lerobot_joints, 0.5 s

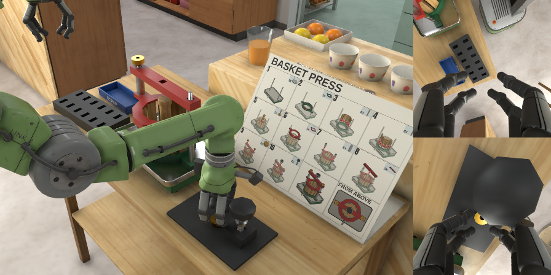R joints 5 -17 43 61 146 107 -69, 443 -225 47, -1 0 -100, -87 -50 0, 27, tips 19 -22 147, 18 21 147, -18 21 146, -18 -21 146. L joints 31 -31 91 55 66 -155 12, 396 387 289, 0 0 -100, -92 39 0, 53, tips 18 34 147, 18 -34 147, -18 -18 147, -18 19 147. Torso joints 815. Base. Camera -22 -709 728, 54 61 -58, 75 -66 1
{"right_j1.pos": 4.6, "right_j2.pos": -16.5, "right_j3.pos": 43.3, "right_j4.pos": 61.1, "right_j5.pos": 146.2, "right_j6.pos": 106.9, "right_j7.pos": -68.7, "right_grip.pos": 21, "right_thumb_x.pos": 18.8, "right_thumb_y.pos": -21.5, "right_thumb_z.pos": 146.6, "right_index_x.pos": 18.4, "right_index_y.pos": 21.1, "right_index_z.pos": 146.6, "right_middle_x.pos": -18.4, "right_middle_y.pos": 21.4, "right_middle_z.pos": 146.5, "right_ring_x.pos": -18.4, "right_ring_y.pos": -21.3, "right_ring_z.pos": 146.4, "left_j1.pos": 31.0, "left_j2.pos": -31.4, "left_j3.pos": 91.1, "left_j4.pos": 55.5, "left_j5.pos": 65.6, "left_j6.pos": -154.5, "left_j7.pos": 11.8, "left_grip.pos": 42, "left_thumb_x.pos": 18.5, "left_thumb_y.pos": 34.3, "left_thumb_z.pos": 146.7, "left_index_x.pos": 18.4, "left_index_y.pos": -34.3, "left_index_z.pos": 146.6, "left_middle_x.pos": -18.4, "left_middle_y.pos": -18.2, "left_middle_z.pos": 146.9, "left_ring_x.pos": -18.4, "left_ring_y.pos": 18.6, "left_ring_z.pos": 147.1, "t1.pos": 815.3, "forward.pos": 0.0, "left.pos": 0.0, "turn_left.pos": 0.0}

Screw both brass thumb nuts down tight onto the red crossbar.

{"right_j1.pos": 4.5, "right_j2.pos": -15.4, "right_j3.pos": 41.0, "right_j4.pos": 61.3, "right_j5.pos": 146.7, "right_j6.pos": 105.2, "right_j7.pos": -57.8, "right_grip.pos": 21, "right_thumb_x.pos": 18.8, "right_thumb_y.pos": -21.5, "right_thumb_z.pos": 146.7, "right_index_x.pos": 18.4, "right_index_y.pos": 21.0, "right_index_z.pos": 146.6, "right_middle_x.pos": -18.4, "right_middle_y.pos": 21.6, "right_middle_z.pos": 146.5, "right_ring_x.pos": -18.4, "right_ring_y.pos": -21.2, "right_ring_z.pos": 146.4, "left_j1.pos": 31.0, "left_j2.pos": -31.4, "left_j3.pos": 91.1, "left_j4.pos": 55.5, "left_j5.pos": 65.6, "left_j6.pos": -154.5, "left_j7.pos": 11.8, "left_grip.pos": 42, "left_thumb_x.pos": 18.5, "left_thumb_y.pos": 34.3, "left_thumb_z.pos": 146.6, "left_index_x.pos": 18.4, "left_index_y.pos": -34.9, "left_index_z.pos": 146.6, "left_middle_x.pos": -18.4, "left_middle_y.pos": -17.9, "left_middle_z.pos": 146.8, "left_ring_x.pos": -18.4, "left_ring_y.pos": 18.5, "left_ring_z.pos": 147.0, "t1.pos": 815.3, "forward.pos": 0.0, "left.pos": 0.1, "turn_left.pos": 0.0}
